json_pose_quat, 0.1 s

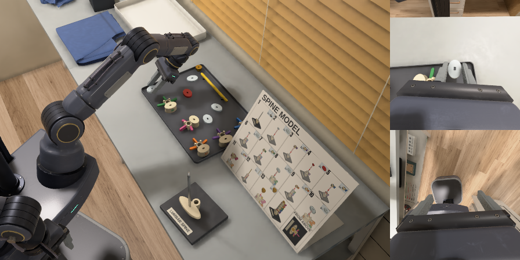R 369 -151 1042, 0 0 -100, 0 -100 0, 110. L 84 620 842, -40 -55 -73, -81 59 0, 34. Base. Camera 866 -298 1981, -35 55 -76, 85 53 -1
{"right": {"position": [0.369, -0.151, 1.042], "rotation": [0.001, 1.000, 0.000, -0.001], "gripper": 0.110}, "left": {"position": [0.084, 0.620, 0.842], "rotation": [0.325, 0.424, -0.829, 0.166], "gripper": 0.034}, "base": [0.000, 0.000, 0.000]}

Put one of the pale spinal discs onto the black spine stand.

{"right": {"rotation": [0.000, 1.000, 0.000, 0.000]}, "left": {"position": [0.108, 0.588, 0.878], "rotation": [0.317, 0.463, -0.807, 0.181], "gripper": 0.028}}
